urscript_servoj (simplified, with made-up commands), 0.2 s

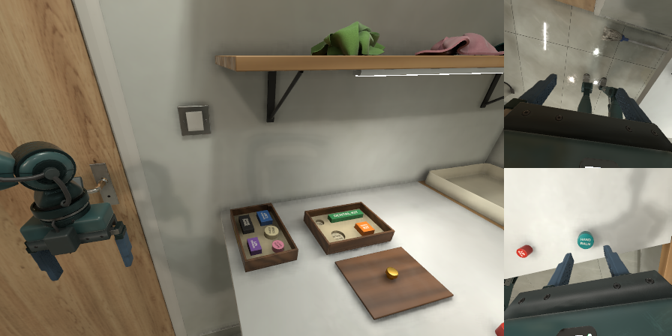R joints 103 107 -103 68 87 -86 -38, 203 -740 89, 2 -2 -100, -2 -100 2, 57. L joints 122 40 -125 103 -68 73 -128, 457 202 162, -1 0 -100, 0 -100 0, 110. Torso joints 403. Base. Camera 118 -22 510, 86 -21 -46, -24 -97 0
right: servoj([1.7919, 1.8714, -1.7930, 1.1794, 1.5110, -1.5081, -0.6650])
right: rq_move(124)
left: servoj([2.1340, 0.7052, -2.1872, 1.7959, -1.1880, 1.2792, -2.2412])
left: rq_move(0)
set_torso([0.403])
set_base([0.000, 0.000, 0.0000])

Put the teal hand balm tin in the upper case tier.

right: servoj([1.7903, 1.8671, -1.8041, 1.1722, 1.5186, -1.4967, -0.6676])
